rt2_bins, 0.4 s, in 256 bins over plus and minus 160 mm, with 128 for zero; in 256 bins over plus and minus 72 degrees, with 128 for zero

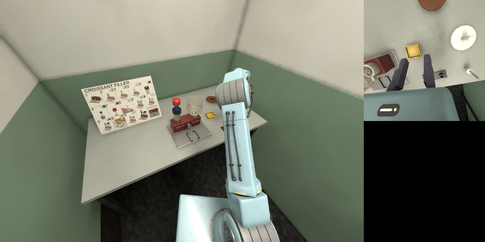R 755 -31 171, 40 19 -90, 40 -92 -1, 34. Base. Head 5 45. Camera 21 191 647, 70 6 -71, 8 -100 0

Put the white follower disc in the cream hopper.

0 157 66 97 126 132 108 135 128 128 128 128 128
